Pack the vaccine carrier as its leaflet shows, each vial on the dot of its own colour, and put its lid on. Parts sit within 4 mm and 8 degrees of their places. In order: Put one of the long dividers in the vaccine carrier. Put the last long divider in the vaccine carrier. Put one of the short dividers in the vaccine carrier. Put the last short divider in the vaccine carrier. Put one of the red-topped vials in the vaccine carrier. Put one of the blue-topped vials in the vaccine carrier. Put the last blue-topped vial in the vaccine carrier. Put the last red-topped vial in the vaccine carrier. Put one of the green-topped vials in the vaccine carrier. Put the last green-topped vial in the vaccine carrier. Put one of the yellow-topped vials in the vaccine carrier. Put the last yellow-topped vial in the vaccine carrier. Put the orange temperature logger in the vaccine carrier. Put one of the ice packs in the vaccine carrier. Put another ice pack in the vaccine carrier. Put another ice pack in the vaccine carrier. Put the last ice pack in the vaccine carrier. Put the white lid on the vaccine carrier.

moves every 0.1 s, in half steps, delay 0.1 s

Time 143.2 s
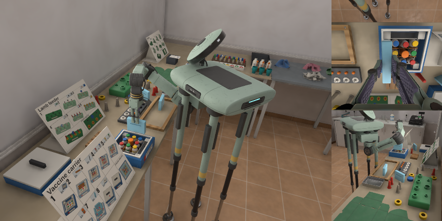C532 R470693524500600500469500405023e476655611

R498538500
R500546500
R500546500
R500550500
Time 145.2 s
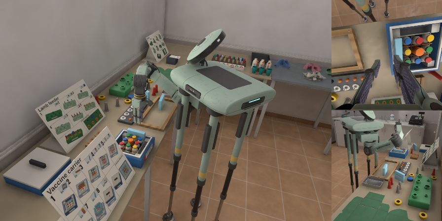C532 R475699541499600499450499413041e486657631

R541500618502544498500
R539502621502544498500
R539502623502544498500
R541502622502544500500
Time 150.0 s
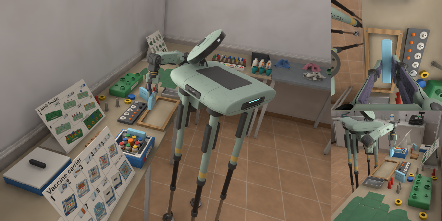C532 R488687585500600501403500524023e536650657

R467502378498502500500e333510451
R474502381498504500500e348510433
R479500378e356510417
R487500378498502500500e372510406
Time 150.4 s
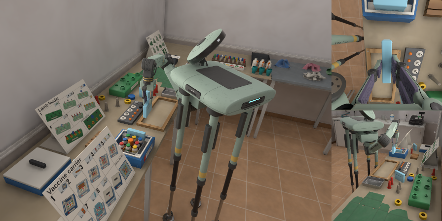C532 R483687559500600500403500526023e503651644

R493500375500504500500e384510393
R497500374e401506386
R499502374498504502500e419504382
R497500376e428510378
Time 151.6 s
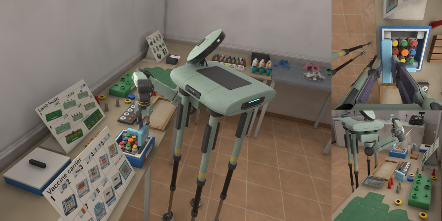C532 R482690501500600500405500530023e471655587

R498500500
hold
hold
R500518500
R500534500
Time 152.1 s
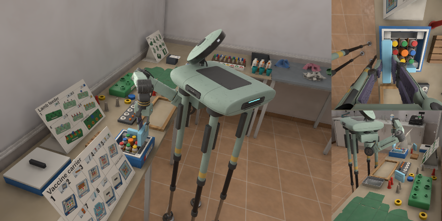C532 R482692501500600500405500530023e471656587

R498540500
R498540500
R500540500
R500542500
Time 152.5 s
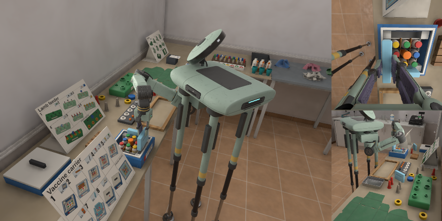C532 R482701501500600500405500530023e469659588

R500550500
R500554500
R502548500
R500534500
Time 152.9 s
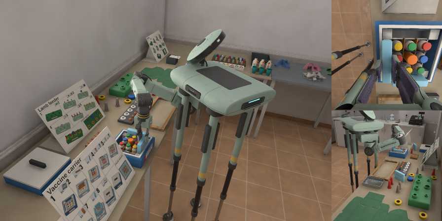C532 R482711501500600500405500530023e467664589

R500518500
R500506500500500500510
R500500500500500500507
hold
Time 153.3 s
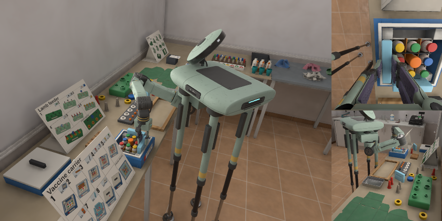C532 R482714501500600500405500530027e467665589

R500500500
R500494500
R500466502
R500436508
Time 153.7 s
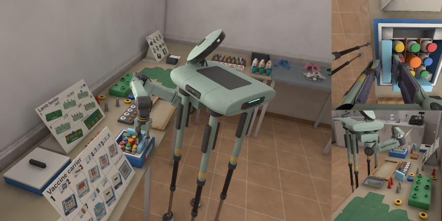C532 R482711501500600500405500530030e467664589

R498430539500494500500e511480526
R496444572500486500518e510496561
R492466602500482500500e512512589
R493484616502480500500e515526603
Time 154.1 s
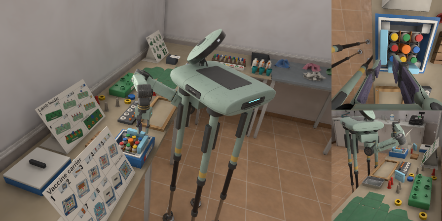C532 R481699514500600499403500522034e470662601

R492496620502478500500e525526611
R492500622502476500500e544512617
R493500626502476500500e566498625
R492502622502478500500e573504618
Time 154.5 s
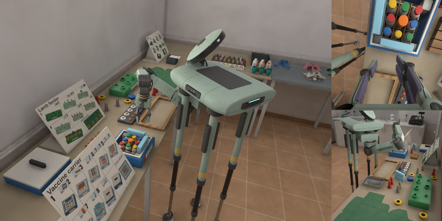C532 R479698539499600499400499506048e478665626

R493502624502478500500e585504615
R493502624502478498500e600500608
R493500624502478498500e612494598
R493500624502478500500e618496586
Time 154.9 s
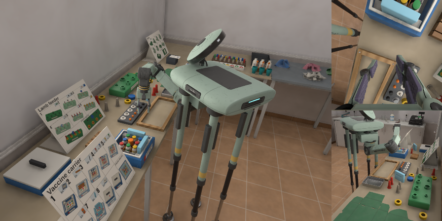C532 R477699565500600499400500490048e498666649

R493500624502476500500e619498574
R492500622502478500500e616502560
R493500624502478500500e616504550
R492500622502478500500e614496536
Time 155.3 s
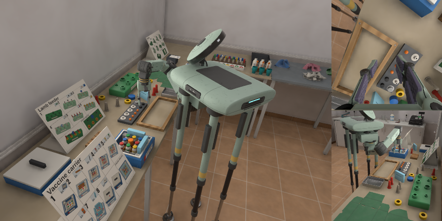C532 R476698591500600499403500474048e523667663

R492502622502478500500e611490524
R491500624502476502500e605486513
R492500622502478502500e586496509
R492500622502478500500e574494503
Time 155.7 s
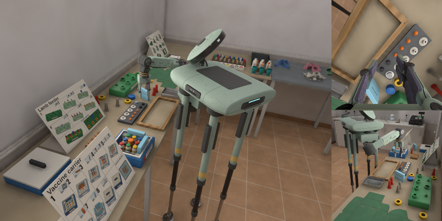C532 R474698617500600500409500459048e544666667

R490502622500478500500e558502502
R491500624500476502500e550494496
R491500624502476502500e536502499
R492500622502478502500e526496497
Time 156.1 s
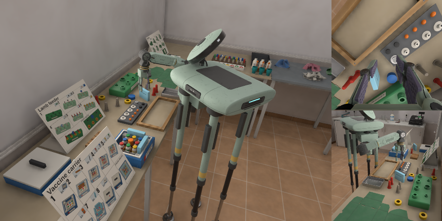C532 R472698642500600499417499444048e555666667

R492502618502478500500e516494497
R492504612502480500500e504500499
R493512583502486502500
R493520555502490502500
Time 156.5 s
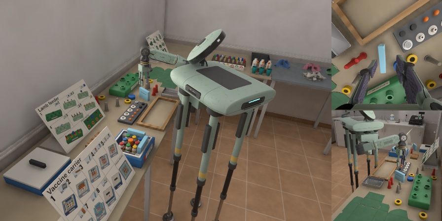C532 R471699664500600499425499434048e557667667

R495516526
R497506507
R500500500502500500500
hold
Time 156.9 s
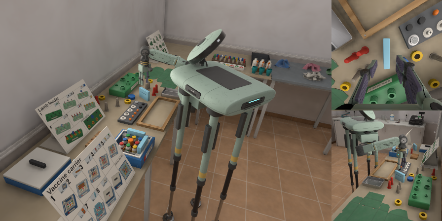C532 R471702668500600500427500432048e557668667

R500504498
R501526496500498500500
R503550495
R504562497e517512503
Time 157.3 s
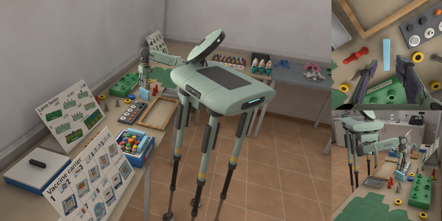C532 R471707667500600500427500431048e558671668

R502558498e520498498
R502544498e512496498
R502532498500498500468
R500518500
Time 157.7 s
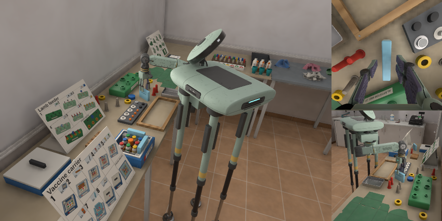C532 R471717667500600500428500431048e560671668

hold
hold
R500500500
hold
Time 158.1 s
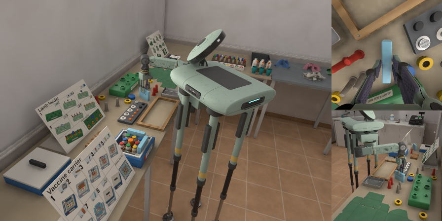C532 R471717667500600500428500431023e560671668

hold
hold
R500494500
R500466500500500500490
R500432500
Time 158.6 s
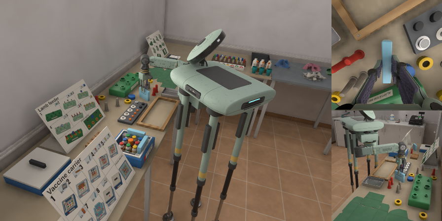C532 R471715667500600500428500431023e560670668

R499408496
R498402490
R497408466500498500500
R496424440500496500500
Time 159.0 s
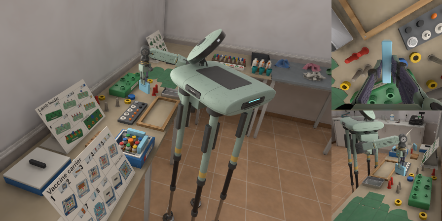C532 R471696664500600500428500430023e557661665

R492444412502492500500
R490464394500492500500
R490484384500492500500e479470486
R491494377498490498500e474470485
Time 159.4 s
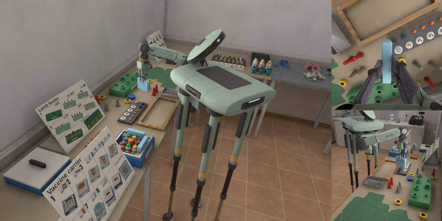C532 R469687643500600501432500426023e553654662

R491500377498490498500e454494497
R489500378498490500500e441504502
R490500380498490500500e440494494
R491500377498490500500e425500491
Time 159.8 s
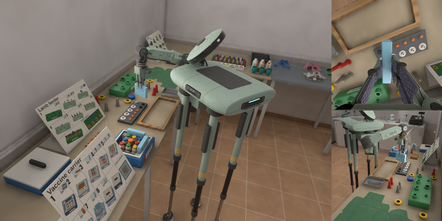C532 R468687614500600501439501421023e543652660

R489500376498490500500e418500486
R489502376498490500500e402506481
R489500378500490500500e404498471
R489500378500490500500e394504462
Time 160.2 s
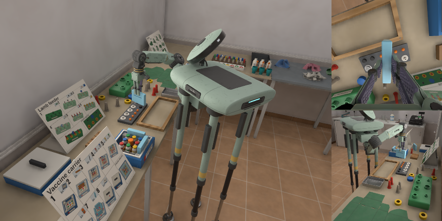C532 R466687592500600501444501417023e524652656

R489500376498490500500e390506453
R489500376498490500500e391508445
R489498378498490500500e396504431
R490498380498490500500e400506422
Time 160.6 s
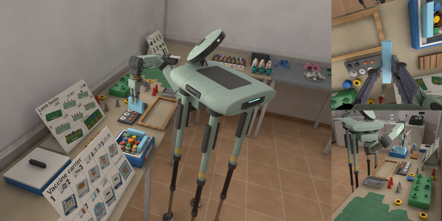C532 R464687566500600501450501413023e501653643

R491500377498490500500e413498414
R489500378498490500500e411508406
R489498378498490500500e422506400
R489500378498490500500e440494396
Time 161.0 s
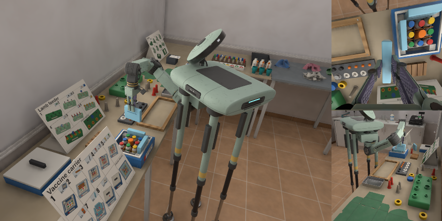C532 R462687540500600500457501410023e483653623

R489500376500490502500e447496388
R489498376500490502500e445514383
R487500376498490500500e457514382
R488500380498492500500e475504387
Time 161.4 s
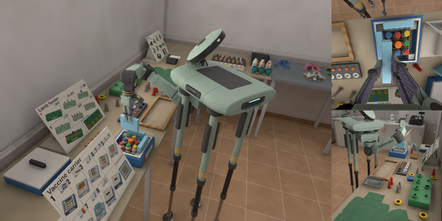C532 R460687514500600501463501407023e473654599

R488500384498492502500
R490502390498490502500
R491510416
R493518446498496500500
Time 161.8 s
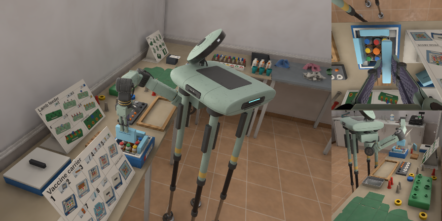C532 R459688492500600501469501405023e471655576

R493516477
hold
R498500500
hold
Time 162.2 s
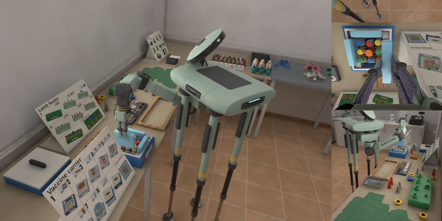C532 R458691489500600500469500405023e471656574

R500502500
R502516502
R503532504
R500540502
R500538500
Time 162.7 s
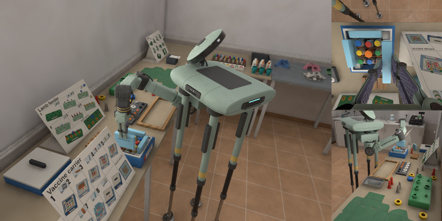C532 R459695489500600500469500405023e469658576

R500538500
R500540500
R500550500
R500556500
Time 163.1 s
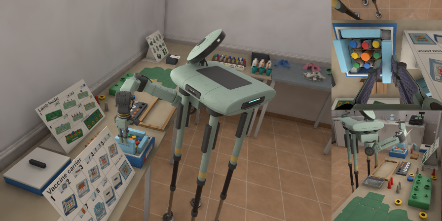C532 R459704489500600500469500405023e467662577

R500548500
R500534502
R500518502
R500504500500500500510
